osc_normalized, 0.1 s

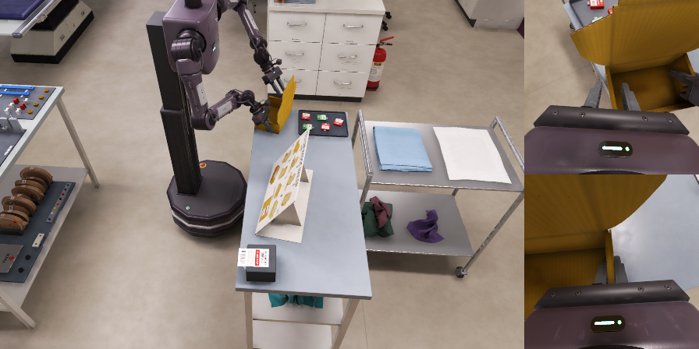R 411 -42 843, 61 -14 -78, -22 -98 0, 9. L 432 173 934, 57 -29 -77, -47 -88 -1, 35. Base. Camera 577 -1607 2181, -9 68 -73, 99 15 1

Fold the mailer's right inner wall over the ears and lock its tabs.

[0.021, -0.010, 0.002, 0.005, 0.000, 0.039, 1.00, -0.015, 0.007, 0.126, -0.005, 0.004, -0.111, 0.36, 0.000, 0.000, 0.000]
